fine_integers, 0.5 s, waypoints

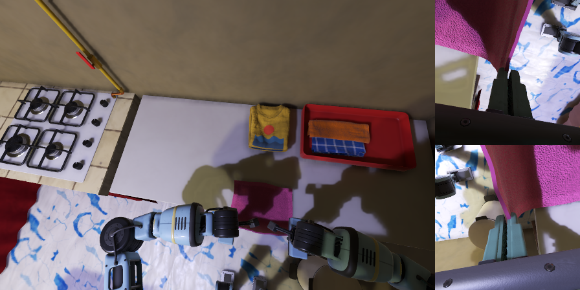R 425 -121 89, -5 0 -100, 100 -1 -5, 3. L 428 99 88, -6 0 -100, -100 1 6, 3. Base. Camera 455 60 898, 34 15 -93, 14 -98 -11
42503,-12141,8855,-22032,-21858,596,274,42843,9938,8835,21783,-22075,-689,269,0,0,0

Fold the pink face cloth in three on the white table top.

45122,-12357,7009,-21103,-20937,2468,335,45688,9796,7194,20864,-21148,-2513,294,-3,-4,-1
